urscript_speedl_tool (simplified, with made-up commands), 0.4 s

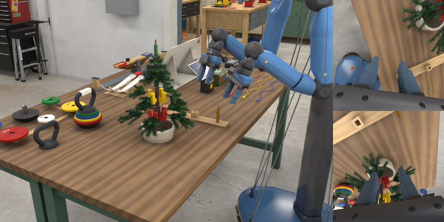R 169 520 1605, -34 90 -28, 69 3 -73, 40. L 264 539 1417, -37 93 6, -50 -25 83, 40. Base. Camera 763, 0 39 92, 100 1 0

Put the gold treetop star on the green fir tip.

right: speedl(in_tool([0.237, 0.055, 0.093, -0.22, -0.13, -0.33]), a=5)
right: rq_move(147)
left: speedl(in_tool([0.000, 0.000, 0.000, 0.00, 0.00, 0.00]), a=5)
left: rq_move(147)
set_base([0.000, 0.000, 0.000])
